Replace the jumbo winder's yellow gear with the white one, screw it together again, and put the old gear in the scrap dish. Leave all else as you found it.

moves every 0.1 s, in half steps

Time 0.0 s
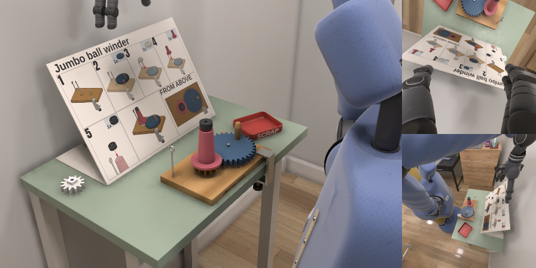C531 R453576513500600501462501407152t500408677i515590678m485590678e566503507

R502498498
B497500495
B489500483
R506494495 B478501468
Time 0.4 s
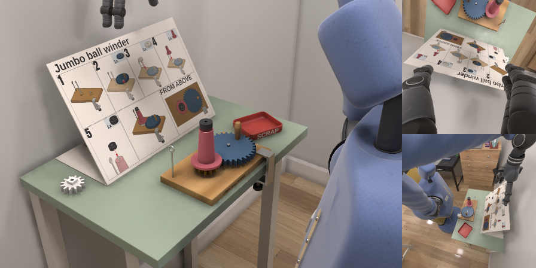C531 R460576516501600501459501409152t500408677i515590678m485590678e571503507

B469501453
B462502442
B457503435
B455503432
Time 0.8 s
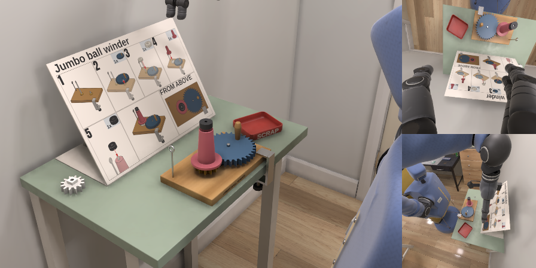C531 R500575527501600500443501418152t500408677i515590678m485590678e604503500

B456502433
B461502440
B468501451
B477501465
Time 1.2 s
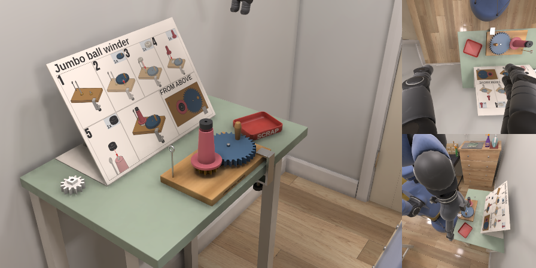C531 R534575532500600500432500427152t500408677i515590678m485590678e637503487

B487500481
hold
hold
hold
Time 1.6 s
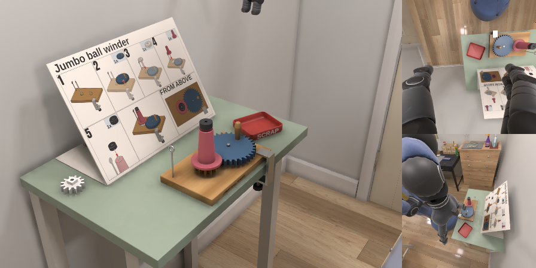C531 R541576533501600500429501430152t500408677i515590678m485590678e643504484

hold
hold
hold
hold
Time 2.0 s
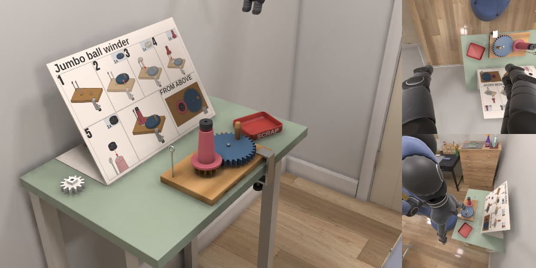C531 R542575532501600500429501429152t500408677i515590678m485590678e643503483

R492504483507494511500t500505500i500495500m500495500e557514526
R484512465517488524500t500512500i500488500m500488500e608532553
R483514451524484534500e627548568
R472518445526482538500t500510499i500490499m500490499e621556568
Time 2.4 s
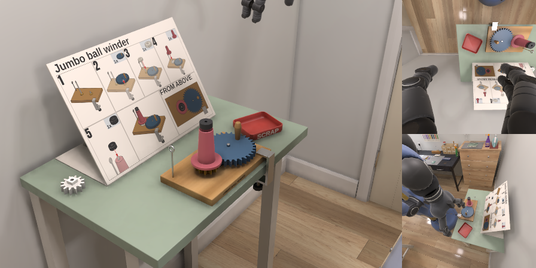C531 R538579526483598513436499423136t500420677i515579678m485579678e660508491

R461526430530478541500t500508499i500490499m500489499e601568580
R451534414534472541500t500507500i500489500m500489500e570580599
R444540403534468535500t500506500i500488500m500488500e525570592
R437542396532466523500t500506500i500487500m500487500e485532550
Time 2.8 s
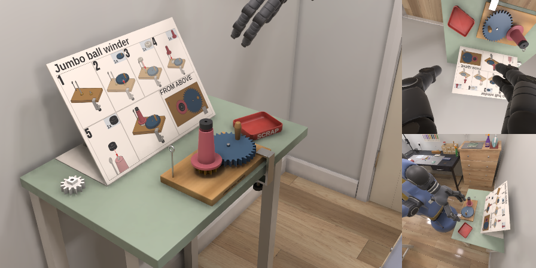C531 R526587508456585529453506412115t500428677i515565678m485565678e672521507

R431544390525464506500t500507500i500488500m500488500e446492507
R428544389515464486500t500508500i500488500m500488500e414468481
R429542397501464470500t500509500i500488500m500488500e389462471
R432538406492466457500t500509500i500488500m500488500e368468467
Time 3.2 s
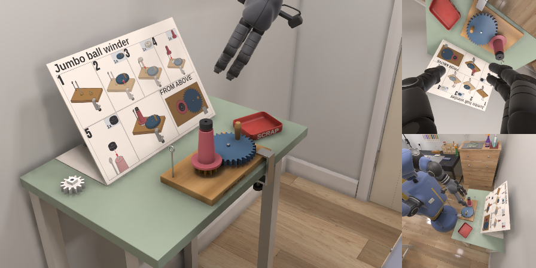C531 R511597486461589525479518404090t500438677i515551678m485550678e653514503

R439532418483468451500t500509500i500488500m500488500e360476468
R447528431477472452500t500509500i500488500m500488500e362484466
R456522444477478456500t500509500i500488500m500488500
R465518455478482462500t500511500i500495500m500495500
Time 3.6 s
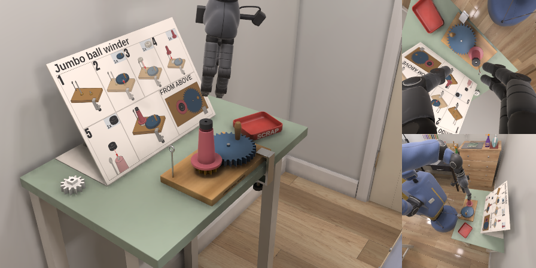C531 R501603472491599506502506400066t500449677i515537678m485537678e624509494

R477510470483488474500t500512500i500495500m500495500
R490504485t500512500i500496500m500497500
R499498494498498496500t500512500
R502498496t500503499i500496499m500496499
